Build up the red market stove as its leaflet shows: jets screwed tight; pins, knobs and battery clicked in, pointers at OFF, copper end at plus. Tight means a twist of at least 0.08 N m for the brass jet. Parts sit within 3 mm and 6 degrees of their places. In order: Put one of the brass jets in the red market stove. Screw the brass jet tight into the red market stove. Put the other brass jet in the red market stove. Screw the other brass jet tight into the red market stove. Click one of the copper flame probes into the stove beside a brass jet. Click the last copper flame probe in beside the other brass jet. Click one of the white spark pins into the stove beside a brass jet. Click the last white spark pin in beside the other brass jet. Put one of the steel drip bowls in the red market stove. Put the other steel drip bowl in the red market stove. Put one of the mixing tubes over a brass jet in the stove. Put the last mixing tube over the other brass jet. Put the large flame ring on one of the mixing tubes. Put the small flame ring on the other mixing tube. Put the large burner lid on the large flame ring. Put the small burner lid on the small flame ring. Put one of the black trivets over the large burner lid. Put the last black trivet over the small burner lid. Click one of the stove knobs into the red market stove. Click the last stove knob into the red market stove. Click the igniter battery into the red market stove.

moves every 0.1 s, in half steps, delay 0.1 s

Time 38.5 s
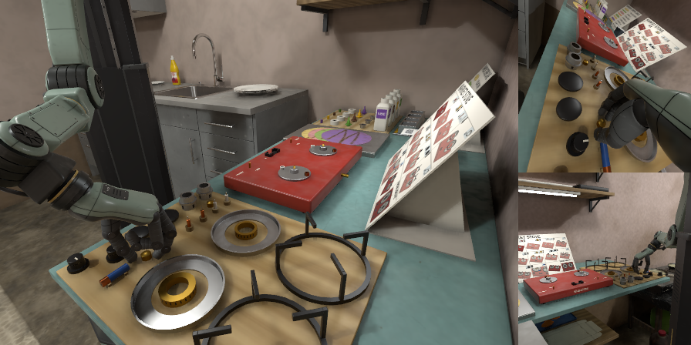C525 R443588348500600500592500540027t520533649i531579650m508579650r486548580e392520412

Rt499503500i500499500m500498500
Rt499506500i500496500m500494500
hold
Rt500506500i500496500m500494500
Rt500505500i500496500m500494500
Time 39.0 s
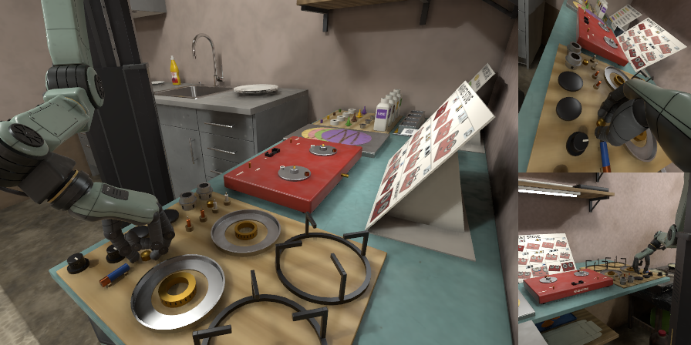C525 R443588348500600500592500540018t519538649i531576650m508574650r486548580e392520412

Rt500505500i500496501m500494500
Rt500503499i500496500m500497499
Rt500501499i500495500m500500499
hold
